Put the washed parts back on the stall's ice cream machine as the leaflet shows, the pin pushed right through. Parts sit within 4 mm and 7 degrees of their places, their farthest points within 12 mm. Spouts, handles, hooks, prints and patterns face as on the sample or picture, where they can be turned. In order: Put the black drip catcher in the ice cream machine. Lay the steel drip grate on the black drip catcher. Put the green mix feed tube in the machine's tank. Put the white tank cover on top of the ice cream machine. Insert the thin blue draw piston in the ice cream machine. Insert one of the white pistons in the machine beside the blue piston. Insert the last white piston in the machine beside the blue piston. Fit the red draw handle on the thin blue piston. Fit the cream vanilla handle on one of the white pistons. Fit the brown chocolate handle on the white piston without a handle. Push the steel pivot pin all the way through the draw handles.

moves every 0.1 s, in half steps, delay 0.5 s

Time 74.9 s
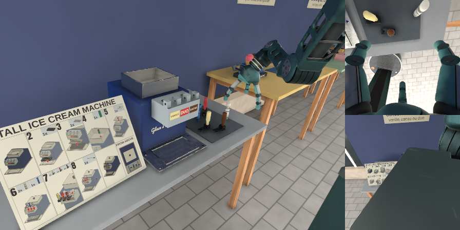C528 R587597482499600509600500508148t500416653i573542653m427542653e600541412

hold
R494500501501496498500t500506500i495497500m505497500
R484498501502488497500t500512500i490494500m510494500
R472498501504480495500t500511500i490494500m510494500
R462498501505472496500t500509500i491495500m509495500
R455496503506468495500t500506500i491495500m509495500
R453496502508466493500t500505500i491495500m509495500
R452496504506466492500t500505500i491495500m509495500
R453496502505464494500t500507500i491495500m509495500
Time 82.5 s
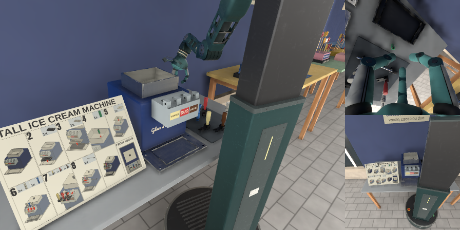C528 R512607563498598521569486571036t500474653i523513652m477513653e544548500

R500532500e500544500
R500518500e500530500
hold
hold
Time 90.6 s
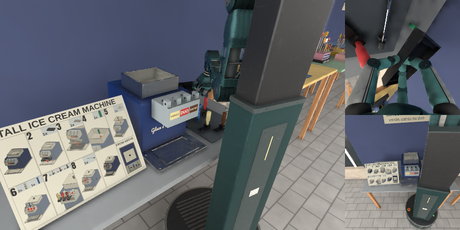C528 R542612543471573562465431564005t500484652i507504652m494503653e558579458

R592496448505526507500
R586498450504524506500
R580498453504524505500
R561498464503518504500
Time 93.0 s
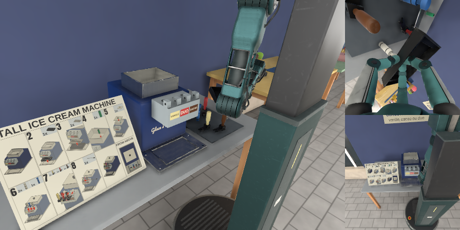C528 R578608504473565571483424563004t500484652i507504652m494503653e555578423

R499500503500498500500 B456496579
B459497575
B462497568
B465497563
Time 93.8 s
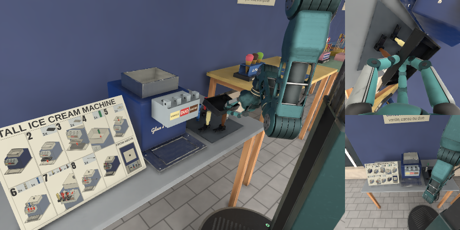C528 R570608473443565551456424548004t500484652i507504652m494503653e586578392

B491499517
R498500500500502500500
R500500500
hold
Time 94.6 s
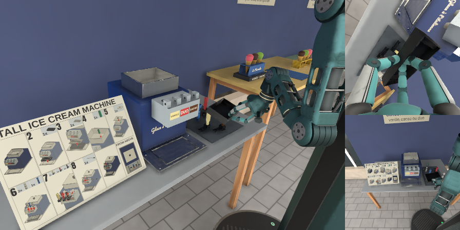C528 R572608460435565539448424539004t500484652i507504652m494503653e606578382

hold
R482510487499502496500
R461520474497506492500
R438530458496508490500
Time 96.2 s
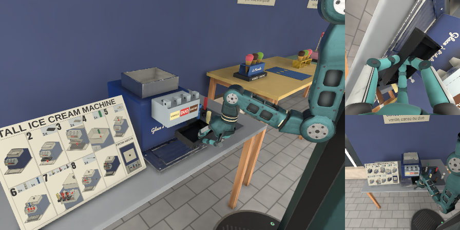C528 R535625436451576543444435551004t500484652i507504652m494503653e615578393

R471512521
R487504518498500500500
hold
R500498500
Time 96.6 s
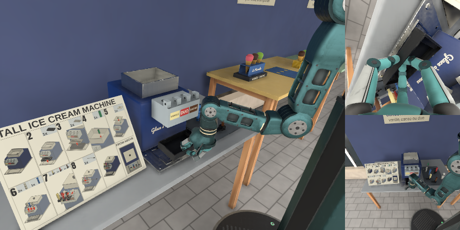C528 R519633426460579547445438557004t500484652i507504652m494503653e600579399

hold
hold
R500502500504500499500
R500506500506500497500
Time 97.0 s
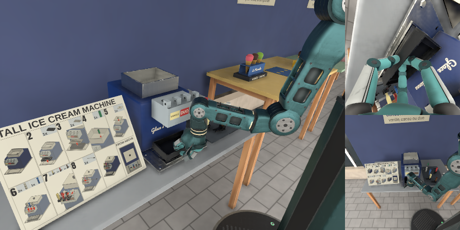C528 R514635430462580547446440559004t500484652i507504652m494503653e591578401

R500510498
R501512496
R502510498497500496500
R500504500493500495500
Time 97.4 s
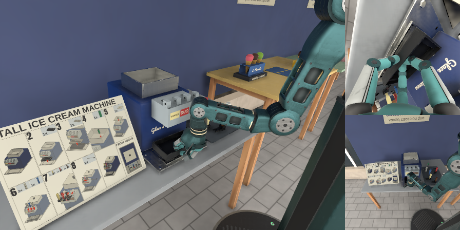C528 R514635429462580547446440559004t500484652i507504652m494503653e591578401

R498500502493500493500
R498500502493500493500
hold
R500500502498500498500
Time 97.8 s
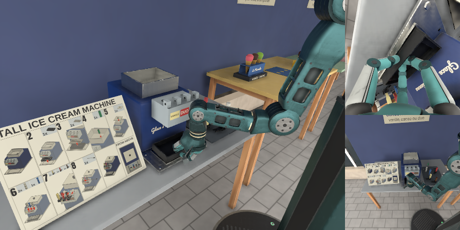C528 R514638429463580548445440558004t500484652i507504652m494503653e590578401

hold
R500498500
hold
R500500500t500502499i499500498m501499498
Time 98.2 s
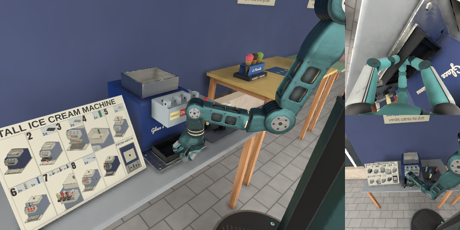C528 R514638429467583544442445561004t500484652i507504652m494503653e588578402

R500502500t500496500i508504500m492505500
Rt500492500i513508500m485508500
R500496498t500491501i514508501m485509500
R500482498t500491501
R500466498498502500500t500495501i504502500m496503500
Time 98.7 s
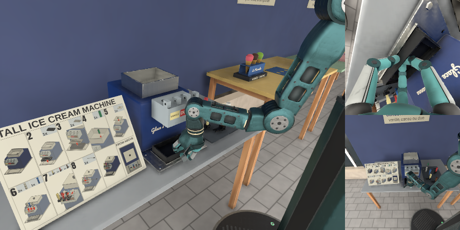C528 R514638430467584544442446561004t500484652i507504652m494503653e587578402

R492460489492508501500t500499500
R484464476484516503500t500501500
R471464458477522506500
R462460446473524509500t500501500
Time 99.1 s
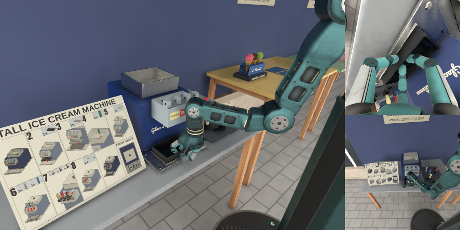C528 R513638429467584544442446561025t500479651i518510652m483510652e587577402

R458456444471524509500
R457454448469522509500
R455450453467520510500
R456448457467520508500
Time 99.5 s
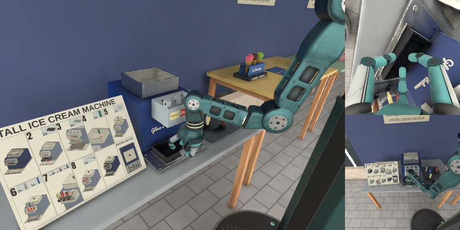C528 R512631427469586541446449567034t500474652i522512652m478512652e585577402

R457444461465518506500
R455440463465516506500
R458434467464514504500
R458430469464514502500
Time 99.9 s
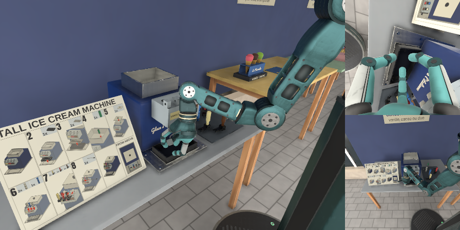C528 R504622415469591528462461584033t500475652i522512652m478512652e579575403

R460426470464512500500
R462420470461510498500
R465410471461506496500
R467404473463504494500
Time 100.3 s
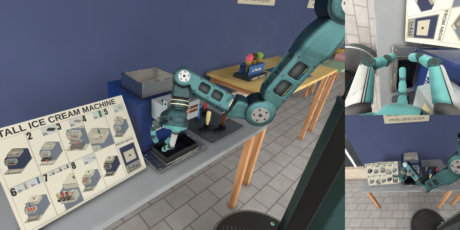C528 R495611406467594509475482595033t500475652i522512652m478512652e571572405

R471398474464502492500
R475398474464500492500
R478400477466498492500
R480408479470498491500
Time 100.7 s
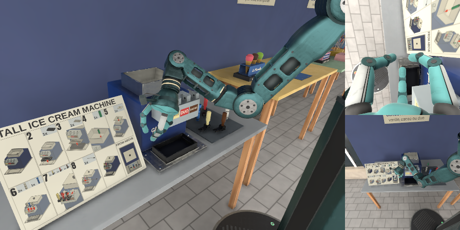C528 R486595399467594488484507598033t500475652i522512652m478512652e562568409

R487428484479498493500
R492452489485498496500
R497476494
hold
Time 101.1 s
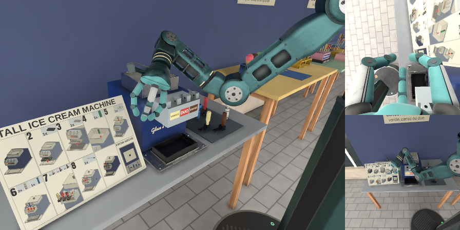C528 R481574393472589464487533593033t500475652i522512652m478512652e551559414

hold
hold
B500500499
B503500494
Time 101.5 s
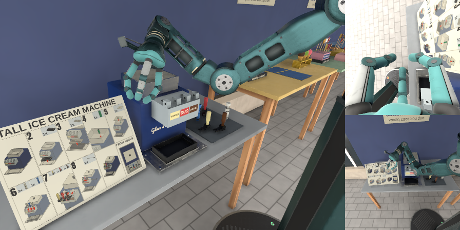C528 R478559389477583449487549586033t500475652i522512652m478512652e544552417

B508500485
B514500475
R495502505 B519500468
B525499460
B529499452
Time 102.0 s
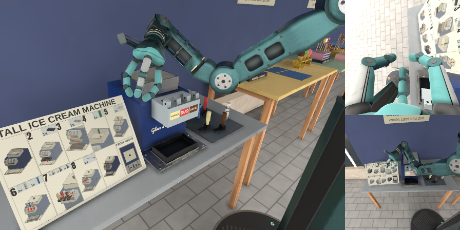C528 R478558389477583449487550586033t500475652i522512652m478512652e544552417

R499500502498502499500 B533499445
R501500502 B537499438
R501500502500500500500 B540498431
B542498425
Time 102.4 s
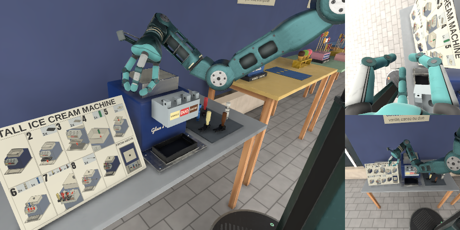C528 R473558402472583451494550587033t500475652i522512652m478512652e541552424

B543498422
B543498422
B543498420
B541498422
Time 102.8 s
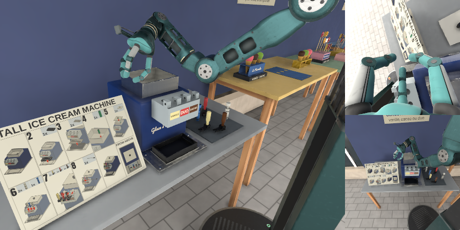C528 R463558432464582456511551586033t500475652i522512652m478512652e534552442

R503500500 B539498424
B536498430
B533498436
R501498498 B529499445
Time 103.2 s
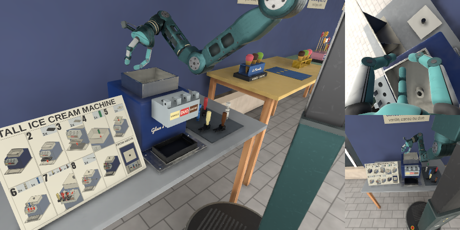C528 R458558473455582465529550581033t500475652i522512652m478512652e530552467

B525499454
B520499463
R499498497 B514500472
B507500484
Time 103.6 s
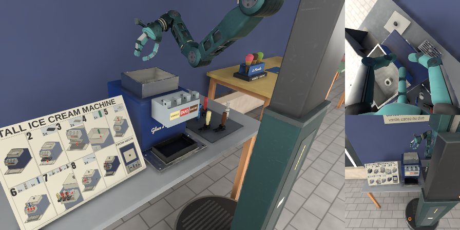C528 R463558512449582476547550573033t500475652i522512652m478512652e532552490

R500498493 B505500496
R500498493 B512500512
B526501532
R492504505 B539502550
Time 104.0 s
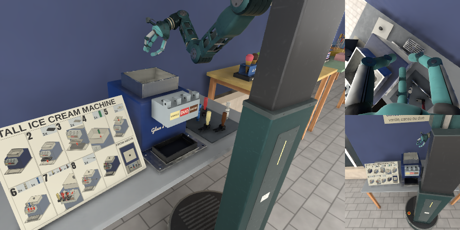C528 R471558537446582483556550566033t500475652i522512652m478512652e536552505

B545502559
R490508508 B541502553
B530501540
B513501521
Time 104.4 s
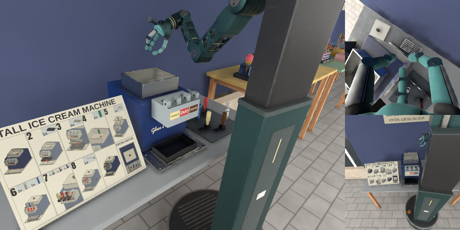C528 R471557540445582484557550565033t500475652i522512652m478512652e535552508

hold
R512492495
hold
hold
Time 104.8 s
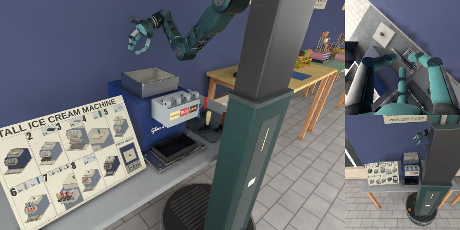C528 R446559540449582476548550572033t500475652i522512652m478512652e515552516

hold
hold
hold
hold
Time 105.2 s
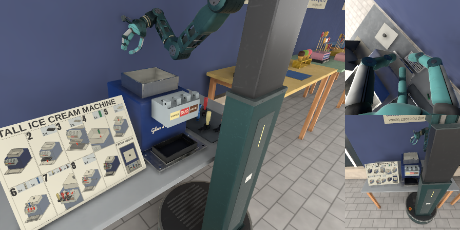C528 R442557536449582475545550574033t500475652i522512652m478512652e510552517

hold
hold
R499506502 B500500500
R500514500e500514500
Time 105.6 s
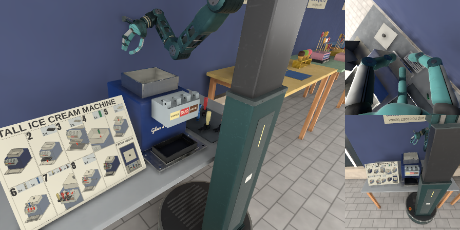C528 R441558538449582475545550574033t500475652i522512652m478512652e511552517

R501530498e500532500
R501544498e500544500
R500554500e503548497
R499552502e501546498
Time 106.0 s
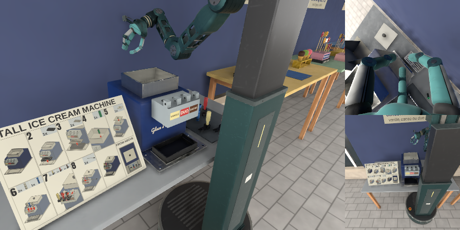C528 R442558537449582475545550574033t500475652i522512652m478512652e511552517

R499546502e500544500
R500542500e499542502
R501542498e500542500
R500540500e500542500
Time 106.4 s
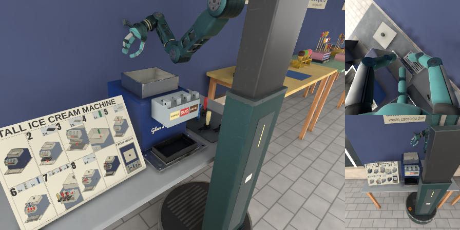C528 R442564537449582475545550574033t500475652i522512652m478512652e511557517

R500538500e499542502
R500532500e497540503
R500520500e497528503
hold
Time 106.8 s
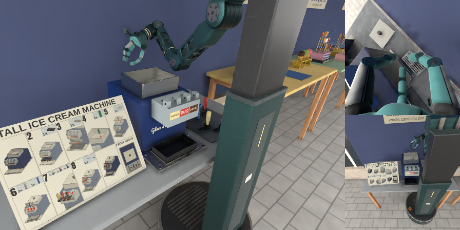C528 R442574538449582475545550574033t500475652i522512652m478512652e511567517

hold
hold
hold
hold
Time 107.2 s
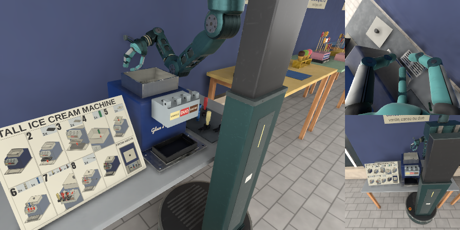C528 R442582537449582475545550574033t500475652i522512652m478512652e511575517

R501524498498500499500
R505548497494502498500
R508574494491504495500
R511588494491504495500
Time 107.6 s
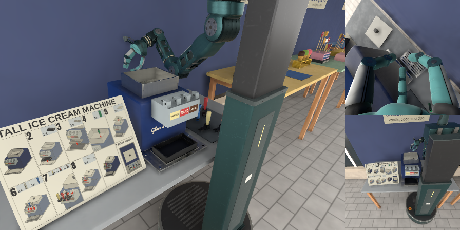C528 R442583537449582475545550574033t500475652i522512652m478512652e511577517

R512600492488506495500
R512604492488506495500
R511604494488506492500
R512604495488508492500
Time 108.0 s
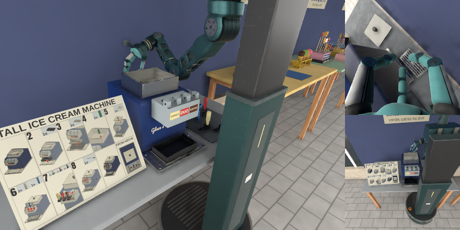C528 R442589537450582473546551572033t500475652i522512652m478512652e512578516

R511598496488508490500
R508590497486508488500
R504568498488506490500
R504546498492506493500
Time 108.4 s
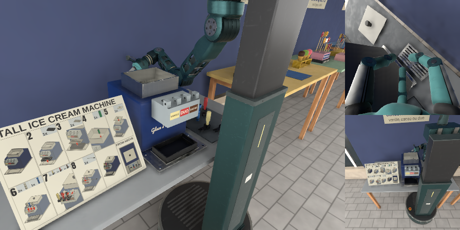C528 R445610535452582468551555566033t500475652i522512652m478512652e516584511

R502520501
hold
R500498500500500500500
R498500499
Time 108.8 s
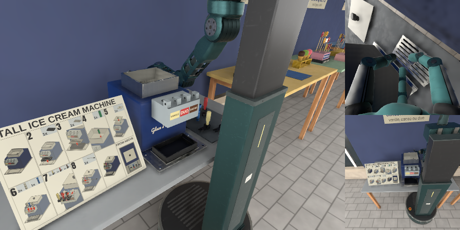C528 R447629534456582462558557557033t500475652i522512652m478512652e517586510

hold
hold
R500510503t500502500i498499500m502499500
R500522503501498498500t500508500i493496500m507496500
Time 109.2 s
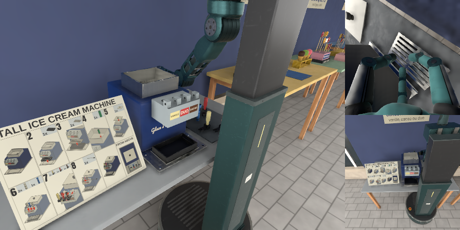C528 R447633534457582462561557555033t500475652i522512652m478512652e517585511

R500528503t500512500i490494500m510494500
R500524500t500511500i490494500m510494500
R500516500t500504499i495497498m505497498
R500508500t500504497i493496496m506496496
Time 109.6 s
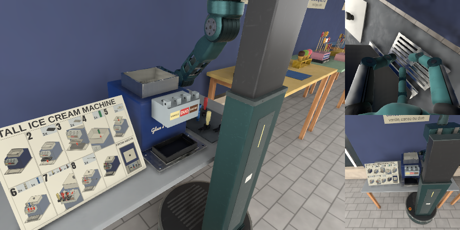C528 R447634534457582461560558555033t500475652i521512652m478512652e517585511

R501508498t500503497i493496495m507496495
Rt500504498i492495496m508496496
Rt500503499i491495495m509495496
Rt500503499i490494495m510494495
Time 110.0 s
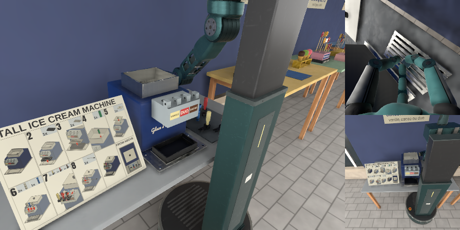C528 R447638534458582461560557556012t500487652i513507653m487507653e515583513

Rt500502499i489494494
Rt500502499i488493494m511493494
Rt500502499i487493493m512493493
Rt500503498i486492492m513492492
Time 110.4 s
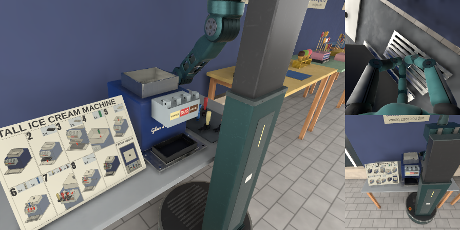C528 R447639535458582462560557556009t500491649i512507651m488507651e515583513

Rt500503498i485491491m514492491
Rm514492492
R500504497
R500500497
R500490500
R500482500m514492492
R500474500i485491491m515491491
R501472498t500502499i484491490m516491490
R501482498
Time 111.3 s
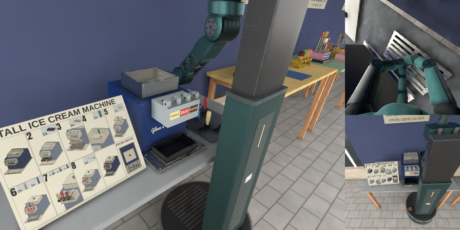C528 R447639535458582462560557556004t500496646i512507651m488507651e515583513

hold
hold
R500498500
hold
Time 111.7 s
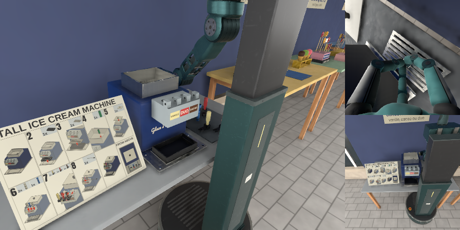C528 R447636535458582462561557556003t500496646i511506651m489507651e516584512

hold
hold
hold
R500500500
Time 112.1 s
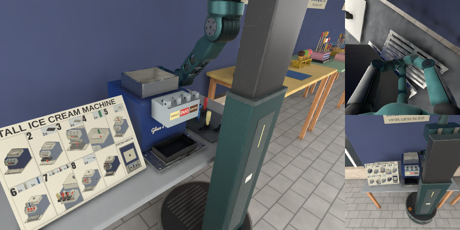C528 R447633534458582461560557556003t500497646i511506651m489507651e516584511

hold
hold
hold
hold
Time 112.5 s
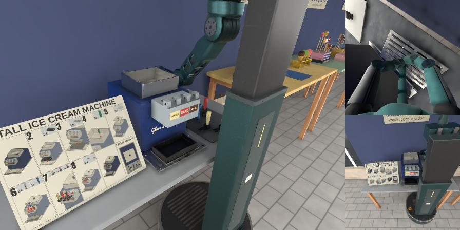C528 R447633534458582461560557556003t500497646i511506651m489507651e516584511

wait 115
R514492512503504497500
R530486523507506495500
R551486539507508495500
R565490551507508492500
R574494559505508491500
R575494563507508492500
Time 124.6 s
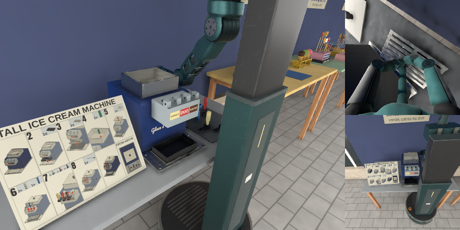C528 R447633534458582461560557556003t500497646i511506651m489507651e516584511

R575496563508508491500
R577494561508508491500
R577496561505508491500
R578498563505510491500
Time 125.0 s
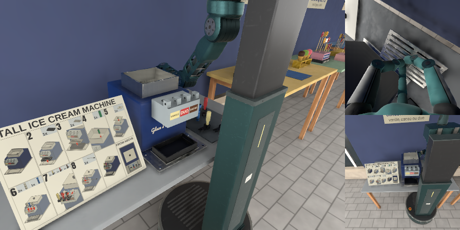C528 R456631542460585467565552555003t500497646i511506651m489507651e521586512

R578498563504514493500
R578500560502520494500
R577498561504526495500
R576500558503530497500
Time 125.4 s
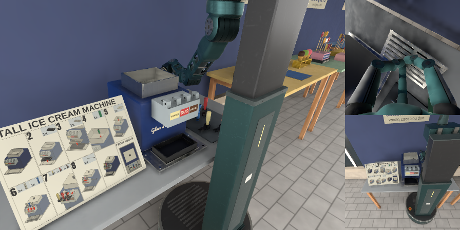C528 R472630555463589474571545553003t500497646i511506651m489507651e527584517

R573502550501532498500
R567504542500534500500
R561506534500534500500
R557506529501534498500
